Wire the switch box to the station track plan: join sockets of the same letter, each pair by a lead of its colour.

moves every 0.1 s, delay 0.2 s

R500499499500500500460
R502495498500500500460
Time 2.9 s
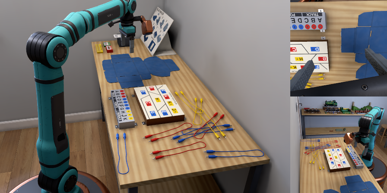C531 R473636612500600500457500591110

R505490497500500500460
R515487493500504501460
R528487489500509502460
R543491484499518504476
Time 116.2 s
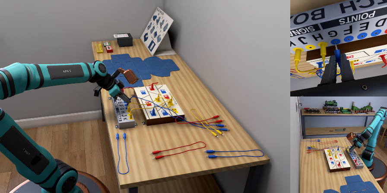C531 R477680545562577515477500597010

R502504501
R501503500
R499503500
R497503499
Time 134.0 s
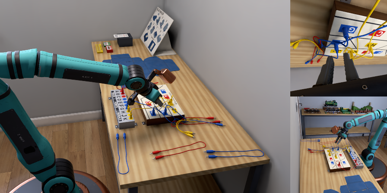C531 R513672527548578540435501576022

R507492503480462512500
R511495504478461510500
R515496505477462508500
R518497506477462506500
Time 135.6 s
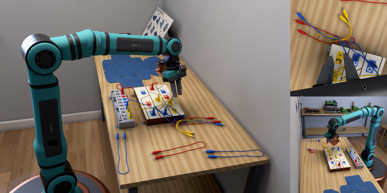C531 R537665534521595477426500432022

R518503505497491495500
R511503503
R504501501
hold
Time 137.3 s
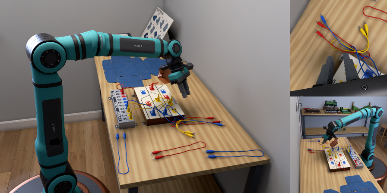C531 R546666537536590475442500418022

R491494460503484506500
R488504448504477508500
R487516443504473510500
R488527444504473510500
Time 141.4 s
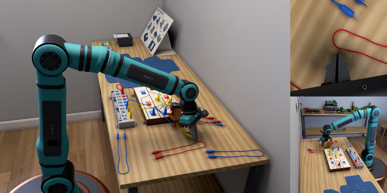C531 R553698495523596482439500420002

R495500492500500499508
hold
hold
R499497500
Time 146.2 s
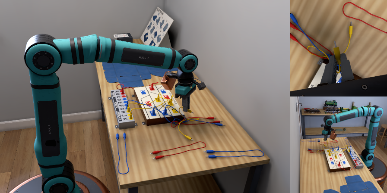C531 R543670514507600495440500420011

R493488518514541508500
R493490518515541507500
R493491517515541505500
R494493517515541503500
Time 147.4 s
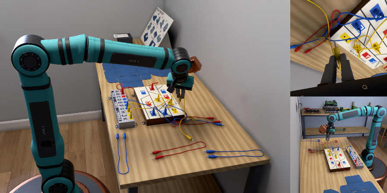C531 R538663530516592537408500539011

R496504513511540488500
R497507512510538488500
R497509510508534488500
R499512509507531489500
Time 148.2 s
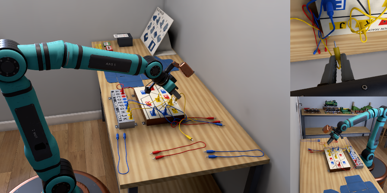C531 R537669537561576523464501593011

R503520498
R502512498
hold
R500502499
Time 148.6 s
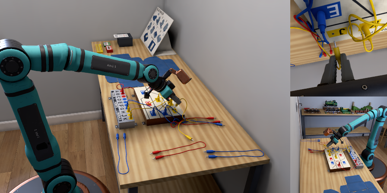C531 R538677538568572516477500597011

hold
hold
hold
R500504499
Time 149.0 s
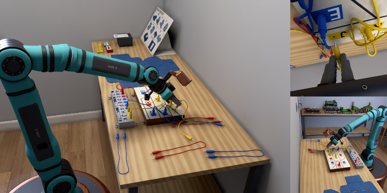C531 R539678538568572516477500597011

R501508500
R502510500
R503508501
R503505501
R502503500
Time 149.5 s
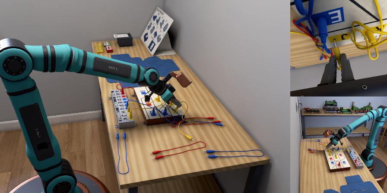C531 R539680538568572516477500597011

R501503500
R499503499
R497503499
R494501498
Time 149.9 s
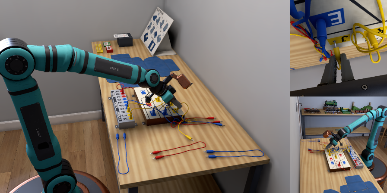C531 R540682538568572516477500597011

R492501498
R490501497
R490501497
R490502497
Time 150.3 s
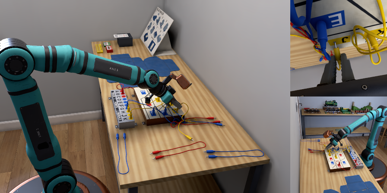C531 R540682538569571516477500597012

R491503498
R492503498
R494503498
R496504499
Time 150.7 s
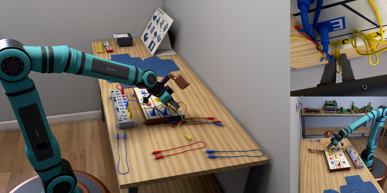C531 R537682537568571516477500597012

R497506499
R498509499
R499512499
R499515499
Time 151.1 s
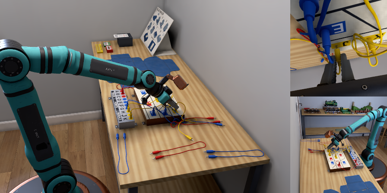C531 R536683537568571516477500597011

R500515500
R500514500
hold
hold
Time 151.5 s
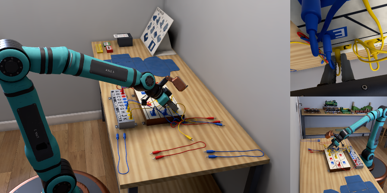C531 R535685537569571516477500597011

hold
R501505500
R501501500499500502510
R501499500499500502507
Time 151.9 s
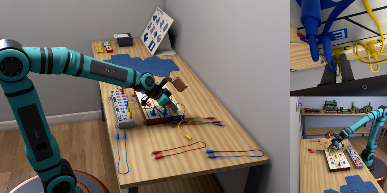C531 R535685537569570516477500597011

hold
hold
R497496499
R493493498
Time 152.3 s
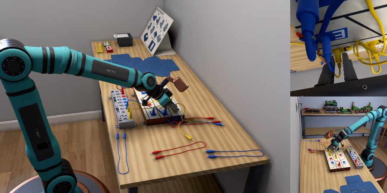C531 R536685537568572516477500597018

R488487497
R482479495
R479471493
R480463490500498501500
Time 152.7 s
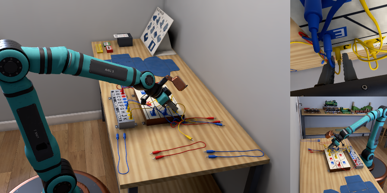C531 R534683536568572516477500597018

R484459486499495503504
R491464484498489505500
R497474484497483507500
R501483484497479509500
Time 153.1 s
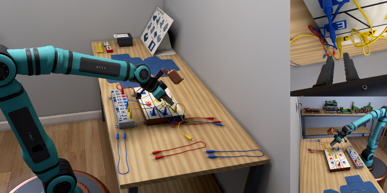C531 R529674534567572516476501597022

R504489484495474510500
R505491483494469511500
R507493481492464512500
R508495480490461512500
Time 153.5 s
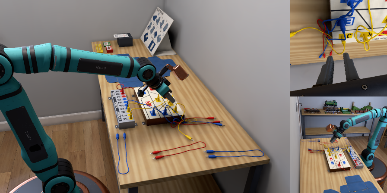C531 R528667528554580527454501589022

R508498480488459512500
R508500480486459511500
R508501479485459510500
R509502479484459508500
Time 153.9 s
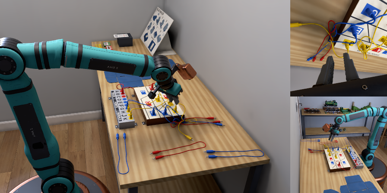C531 R531666522530589535422501563022

R509503479483459506500
R509505480482459505500
R509506480481459503500
R509507480481459501500
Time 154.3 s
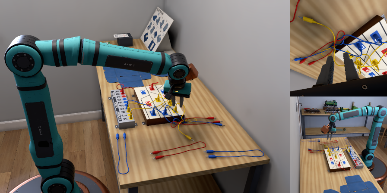C531 R534667516508596527403501524022

R509508481482459498500
R508509481482459496500
R509511481483460494500
R509512482483460493500
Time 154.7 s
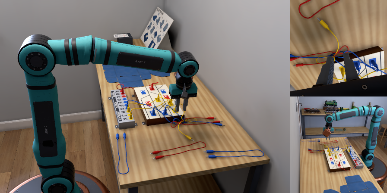C531 R536670511499599511401501485022

R509514483485463492500
R507515485487467492500
R506517487491473493500
R505519489494481494500
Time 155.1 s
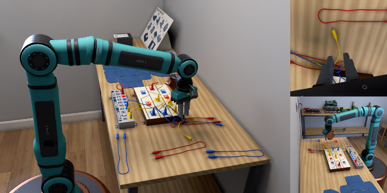C531 R539674504506600492419500441022

R504518492496488496500
R503513495
hold
hold
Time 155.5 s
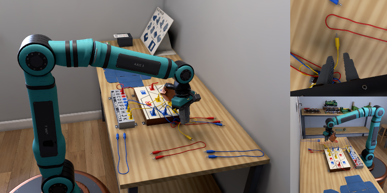C531 R541680501514598488433500426022

hold
hold
R501508500500506500500
R503517499500512500500
R505528498500516500500
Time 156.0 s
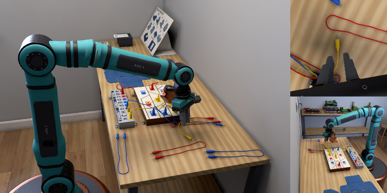C531 R542681501514598487434500425022

R506534497501517500500
R505535496501513500500
R504532496
R503525497
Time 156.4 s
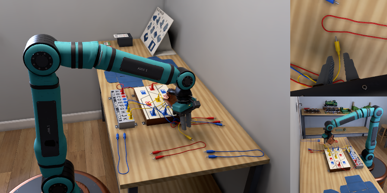C531 R543688500512598485424500435022

R501518497
hold
R500505499
hold
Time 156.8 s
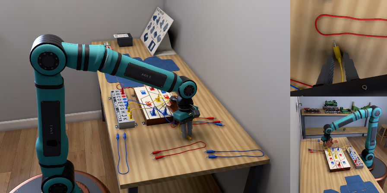C531 R544697499511598485420500440022

R500500500499500499478
hold
hold
R499500500500500500500
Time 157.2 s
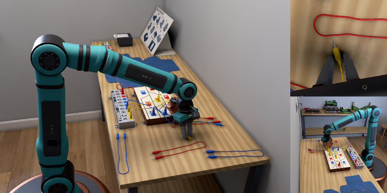C531 R545699499511598485420500440017

R499500500
hold
hold
R500493498
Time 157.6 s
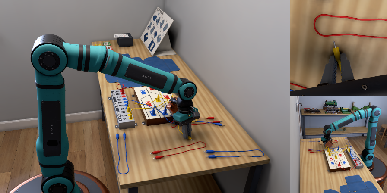C531 R545699499511598485420500440011

R501485494
R502476483
R504471471
R505472454
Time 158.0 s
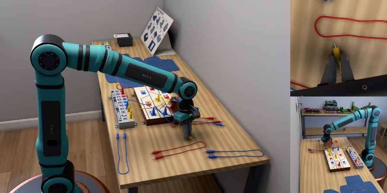C531 R545697498511598485420500440011

R505475441
R499478434500501500500
R490480434500502500500
R476481445501505501500
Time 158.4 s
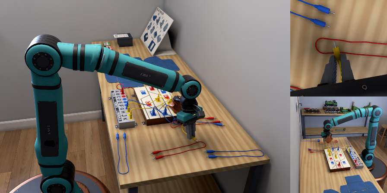C531 R546689484511598486420500440011

R463480461503508502500
R450477481506515504500
R442475498509521506500
R441474513512527507500
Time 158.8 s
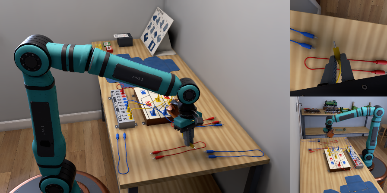C531 R541684469510599487418501443011

R444475522514531507500
R450476528516533506500
R455477531518535504500
R459478534519535503500
